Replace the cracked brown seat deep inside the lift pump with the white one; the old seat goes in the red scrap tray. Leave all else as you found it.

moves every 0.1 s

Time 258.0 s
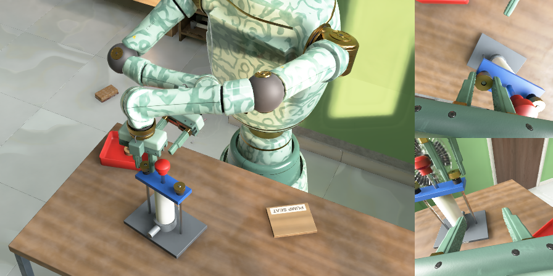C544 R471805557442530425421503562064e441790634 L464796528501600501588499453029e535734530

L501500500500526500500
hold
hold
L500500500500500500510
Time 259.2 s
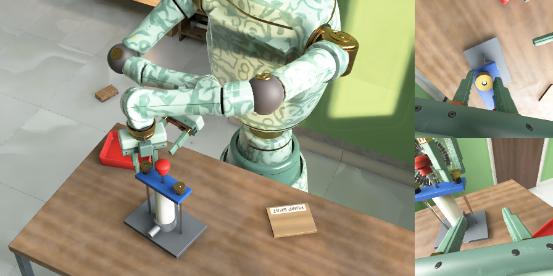C544 R471805557442530425421503562064e440790634 L464797527502600500593498537035e535735530

L501499500500445500500
L501499500500445500500
L501500501499446500500
L500500501499445500500
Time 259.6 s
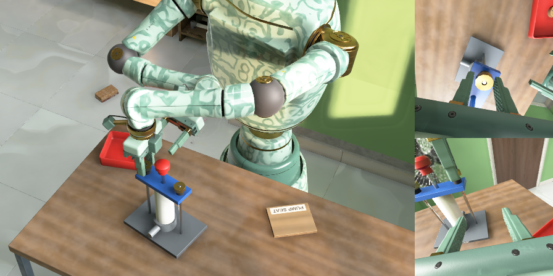C544 R471805557442530425421503562064e440790634 L464797527501600501545499589035e536737529

L500499501500446500500
L500499500500445499500
L500500500499445499500
L500500501499446500500
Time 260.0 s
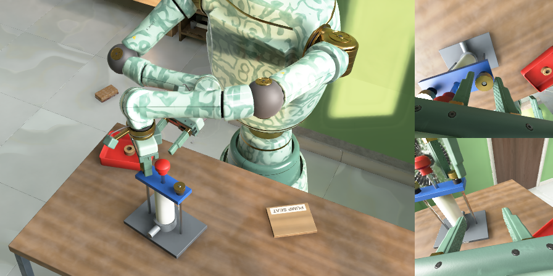C544 R471805557442530425421503562064e440790634 L464797527502600501466500594035e535738529

L501499501499445500500
L501499500499445500500
L500500500499445500500e500508499
L500500501500445500500
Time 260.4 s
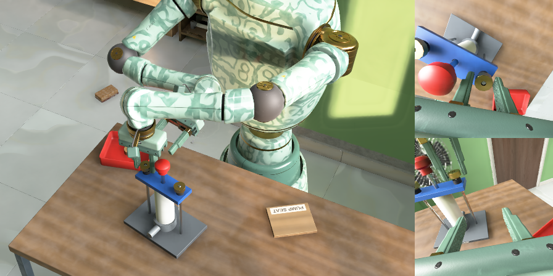C544 R471805557442530425421503562064e441790634 L464797527501600501404501529035e536740529

L501500500500446500500
L501500500499445499500
L500499500499445499500
L500499501500446500500
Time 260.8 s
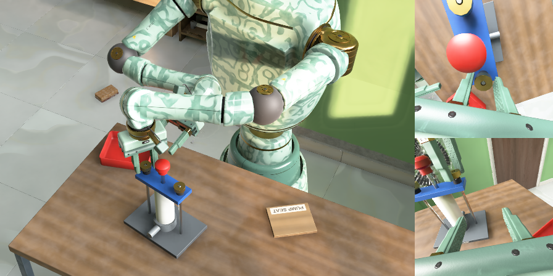C544 R471805557442530425421503562064e441790634 L464796527502600501414502449035e535742528

L500499501499446500500
L501500500499445500500
L500500500500445500500
L500499500500445500500
